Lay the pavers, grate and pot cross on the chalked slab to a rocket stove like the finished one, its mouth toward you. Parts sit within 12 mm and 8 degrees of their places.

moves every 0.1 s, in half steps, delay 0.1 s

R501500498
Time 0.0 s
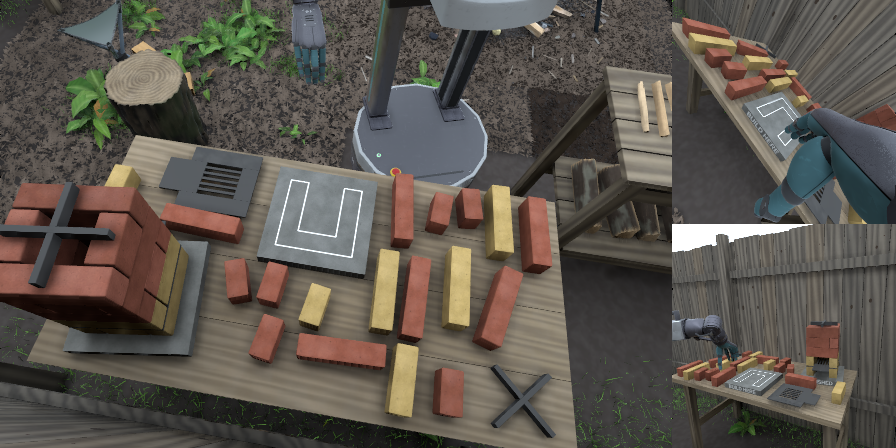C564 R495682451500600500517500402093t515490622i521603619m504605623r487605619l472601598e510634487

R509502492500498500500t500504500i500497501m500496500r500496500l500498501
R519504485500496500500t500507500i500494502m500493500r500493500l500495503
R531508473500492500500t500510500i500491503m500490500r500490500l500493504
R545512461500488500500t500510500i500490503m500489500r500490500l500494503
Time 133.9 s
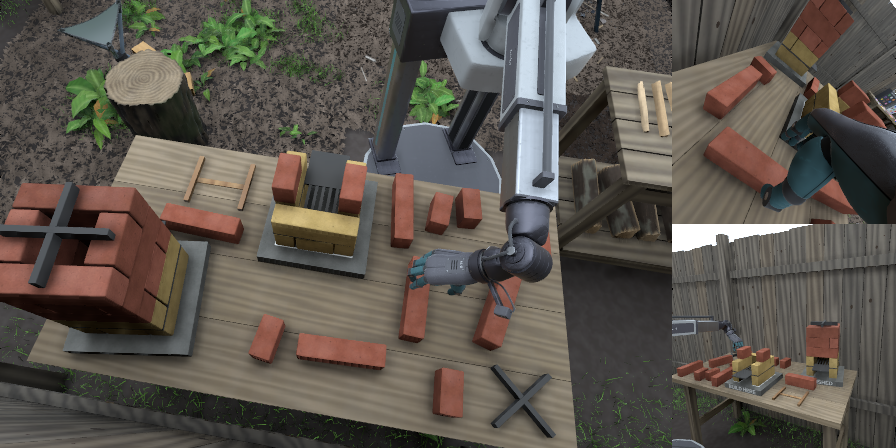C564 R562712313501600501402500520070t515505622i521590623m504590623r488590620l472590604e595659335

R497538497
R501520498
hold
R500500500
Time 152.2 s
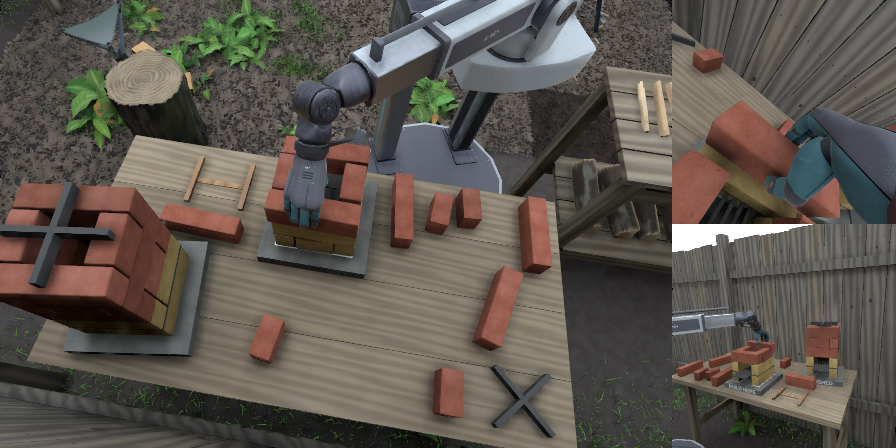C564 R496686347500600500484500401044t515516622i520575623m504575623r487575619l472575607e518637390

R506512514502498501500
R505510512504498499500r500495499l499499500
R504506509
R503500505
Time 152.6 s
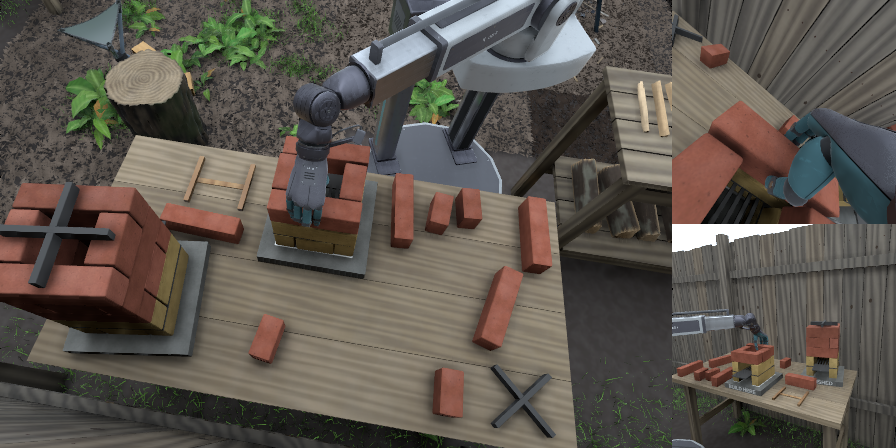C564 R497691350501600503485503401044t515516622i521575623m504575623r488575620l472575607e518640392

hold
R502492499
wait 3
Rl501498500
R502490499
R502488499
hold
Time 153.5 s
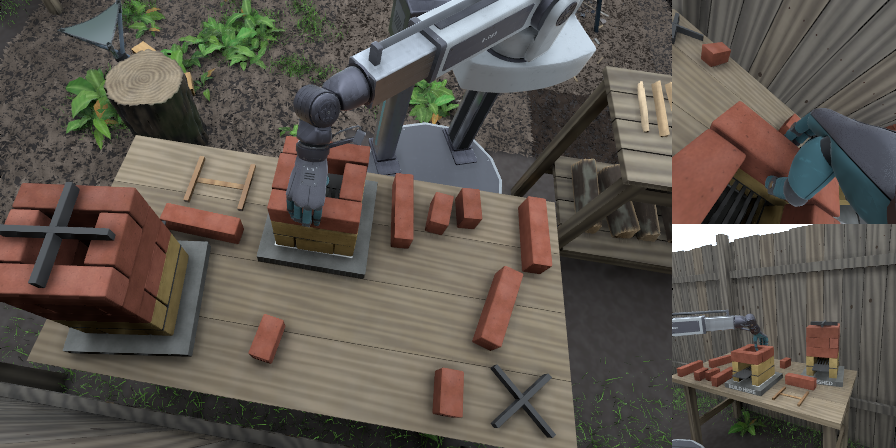C564 R497692351501600503485503401044t514516622i521575623m504575623r487575620l472575607e518641392

hold
hold
Rt494495500i500508500m500512501r500514500l500510498
Rt494493500i500514499m500514501r501514500l502511498
Rt495492500i499514499m501514501r502514500l503512497
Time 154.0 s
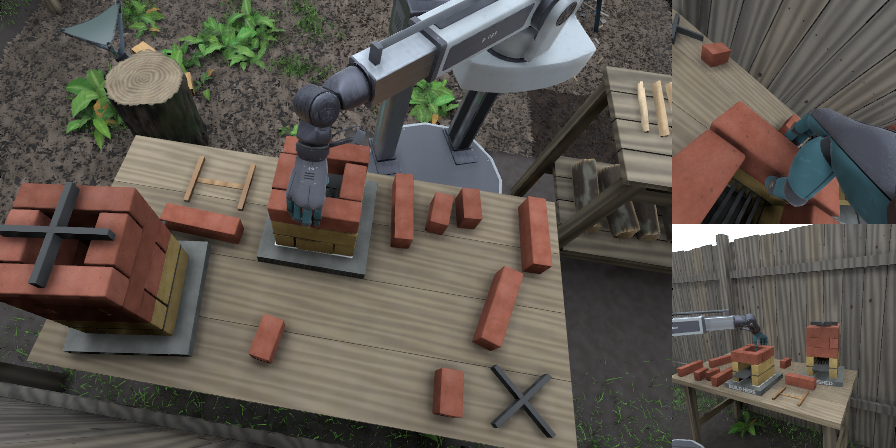C564 R497691351501600503485503401046t513516622i521577623m504577624r487578620l472577607e518641392

R502508499t498492499i499511499m500513499r500511499l501508497
Rt498491499i500504500l499506498
Rt498492499i500502500m500504499r499504500l497506498
Ri500503499
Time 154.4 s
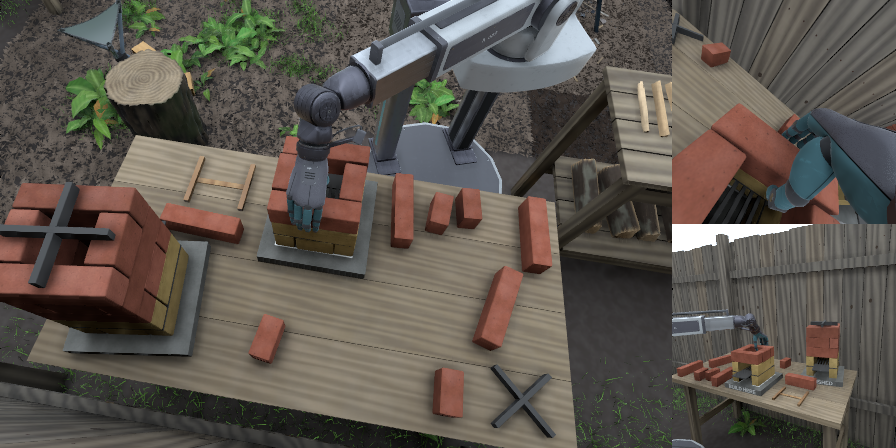C564 R497691351501600503485503401073t508506622i521592622m504595624r488595619l474591603e518641392

Rt499499500
Rt499500500
hold
hold
R501498498
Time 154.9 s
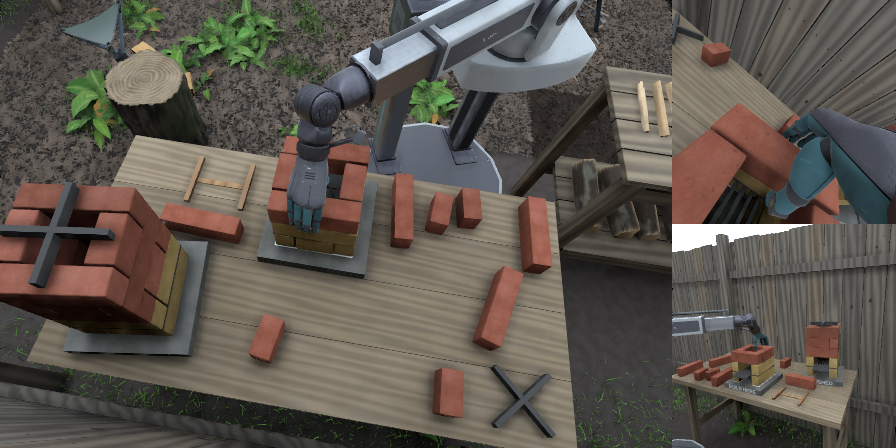C564 R497691351501600503485503401079t506501621i521594622m504595623r488596620l472595602e518641392

hold
hold
R501500498
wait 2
R501486498t509501501i500498501r500499500l500499501
R501470498t509504501i500495501m500496500r500496500l500496502
R505452497
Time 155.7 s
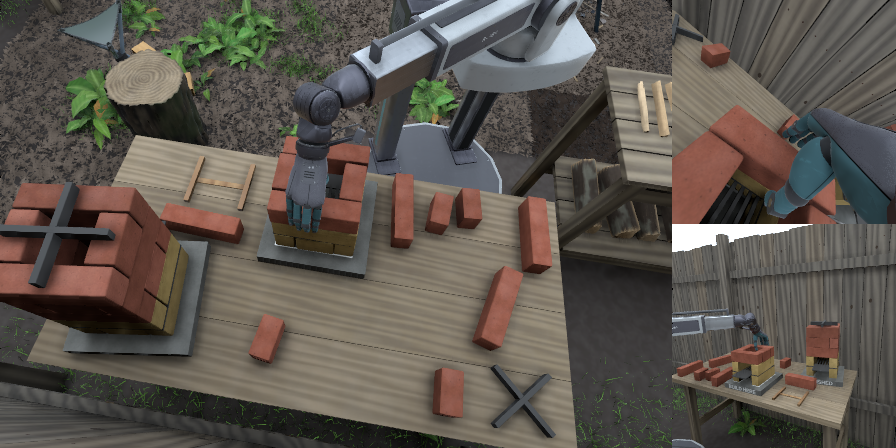C564 R497689351501600503485503401078t511502622i521593622m504595623r488595620l472594602e518640392

R512440495500504500500r500496500
R535438487500516500500m500500499r500497500
R559452477500528500500t501511500i500494501m500497500
R572476473499534502500t500500499i501500500m500498500
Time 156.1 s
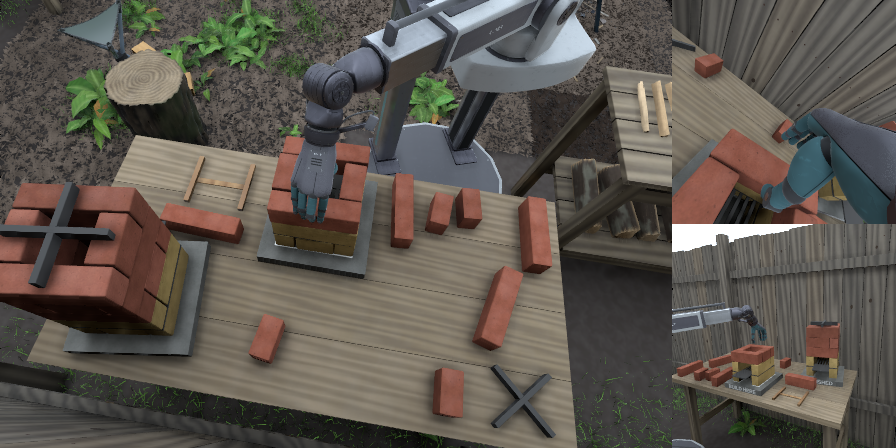C564 R502677349501600502477503403070t515506622i521590623m504592623r488591620l472591604e522630391

R577500470499536502500t500504500i500497501m500498500
R577516470500536500500t500495500i500503500
R577522470498536499500
R575524470498536499500
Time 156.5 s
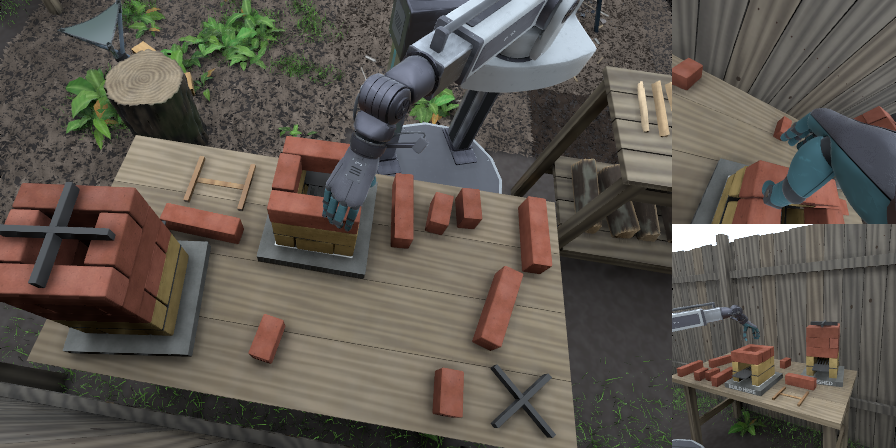C564 R519677343501600502451502413066t515508622i521588623m504590623r488590620l472591604e543629387

R575526470500536500500
R575526470500536500500
R577526470500536500500
R575526472500536500500
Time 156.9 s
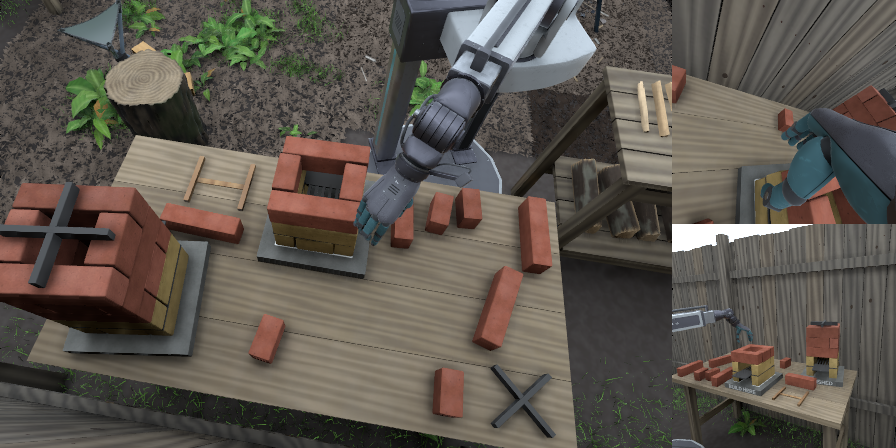C564 R536683336501600501429501430069t515506622i521589623m504589623r488590620l472591604e563634380

R575526472500536500500
R577526470500538500500
R575524470500536500500
R575526470500536500500
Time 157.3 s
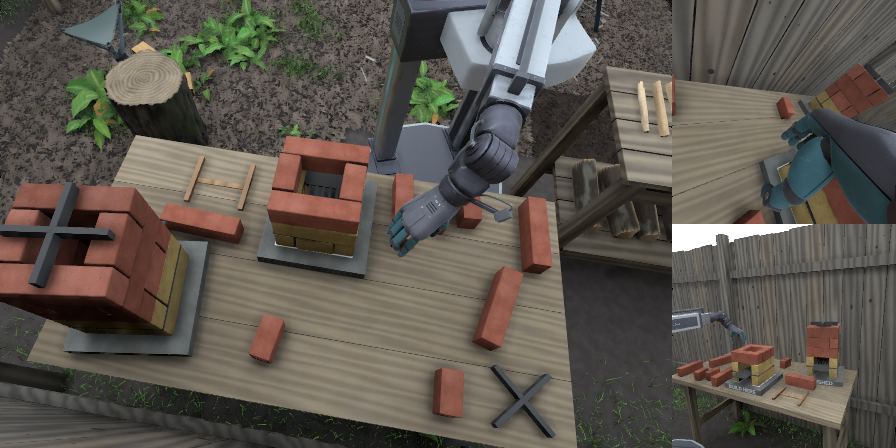C564 R553689330501600500412501453069t515506622i521589623m504589623r488590620l472591604e582639371

R573526471500536500500
R575526470500536500500
R575526470500536500500
R575526470500536500500
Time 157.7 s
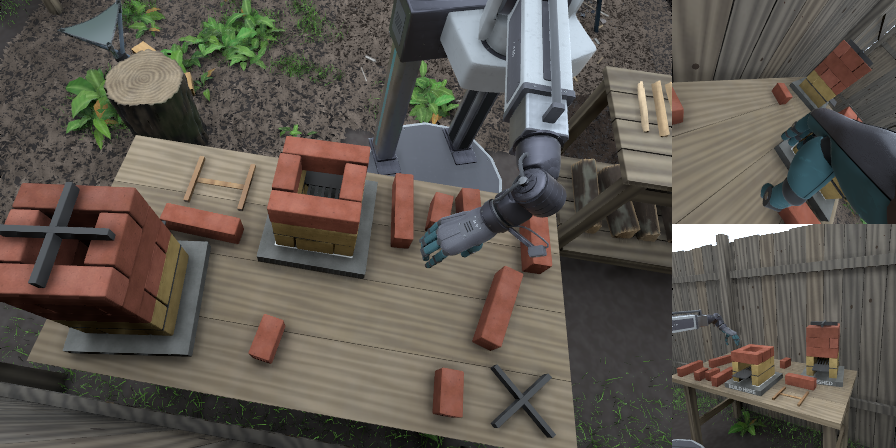C564 R569695324500600500402500479069t515506622i521590623m504590623r488590620l472591604e598644360

R575526472500536500500
R575526472500536500500
R573526469501536498500
R575526470501536498500
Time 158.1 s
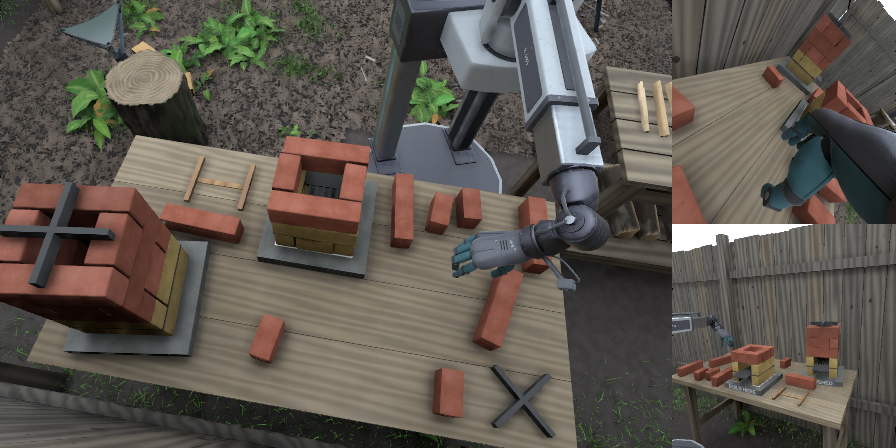C564 R586700318499600499400499507069t515506622i521590623m504590623r488590620l472591604e614649347

R575528472500536500500
R575534470500536500500
R569542470501534498500
R555554476501528498500
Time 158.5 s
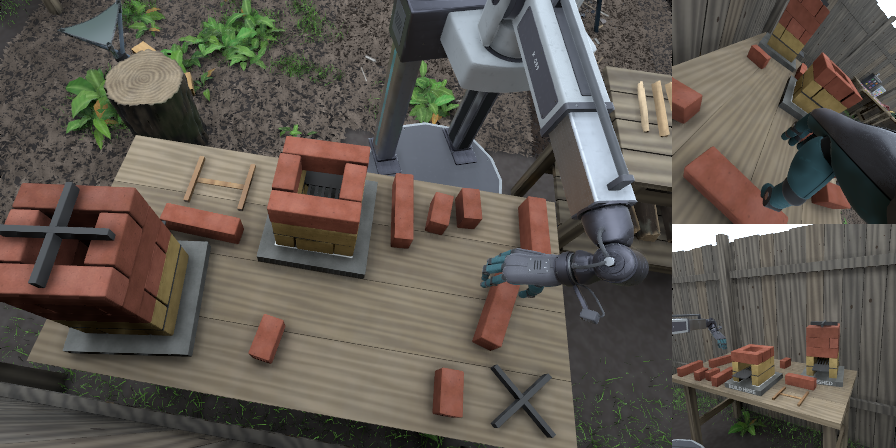C564 R603707312499600499406499534069t515506622i521590623m504590623r488590620l472591604e628654333

R538562484501520498500
R517554492
R505540497501502498500
R501520498
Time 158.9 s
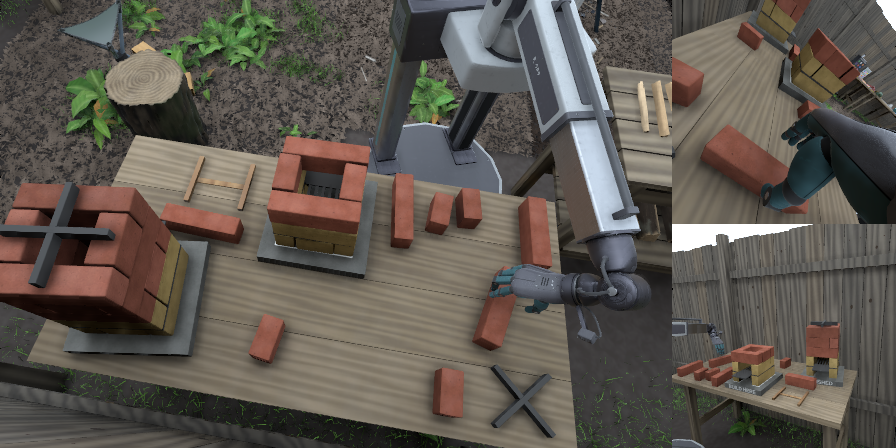C564 R610719309499600500411499545069t515506622i521590623m504590623r488590620l472591604e635665325

hold
R498500499
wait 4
R498500499
hold
hold
R500502500
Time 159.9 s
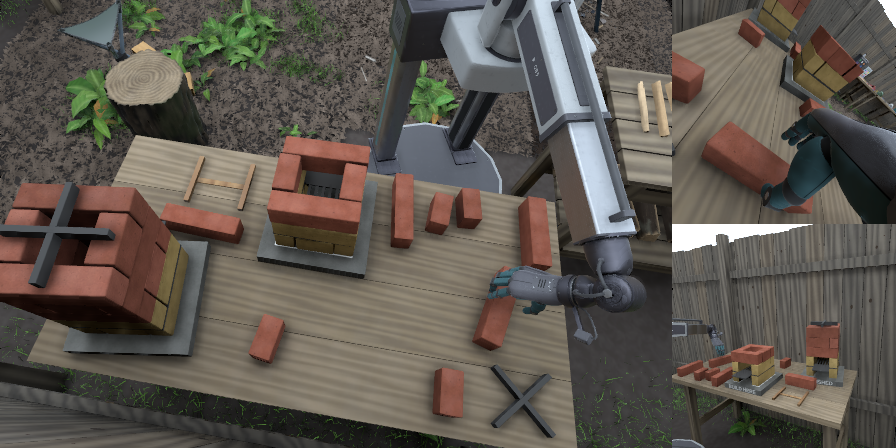C564 R610721309500600500411500545069t515506622i521590623m504590623r488590620l472591604e634667324

hold
R500512500t500504500i500497500m500497500r500497500l500497501
R501534502t500506500i500495500m500495500r500496500l500496501
R501546502i500495500m500495500r500496500
